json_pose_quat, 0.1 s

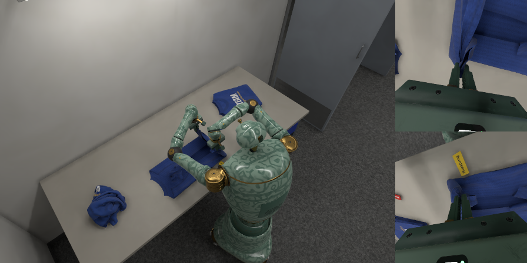R 367 66 951, 3 -17 -99, -21 96 -17, 5. L 578 111 947, 3 -16 -99, -21 96 -17, 8. Base. Camera -468 609 2342, 57 -28 -77, -46 -89 -3
{"right": {"position": [0.367, 0.066, 0.951], "rotation": [0.006, -0.105, 0.991, -0.085], "gripper": 0.005}, "left": {"position": [0.578, 0.111, 0.947], "rotation": [0.008, -0.105, 0.991, -0.084], "gripper": 0.008}, "base": [0.000, 0.000, 0.000]}

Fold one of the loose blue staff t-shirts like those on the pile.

{"right": {"position": [0.367, 0.067, 0.951], "rotation": [0.007, -0.105, 0.991, -0.086], "gripper": 0.000}, "left": {"rotation": [0.009, -0.105, 0.991, -0.085], "gripper": 0.006}, "base": [-0.011, 0.047, 0.000]}
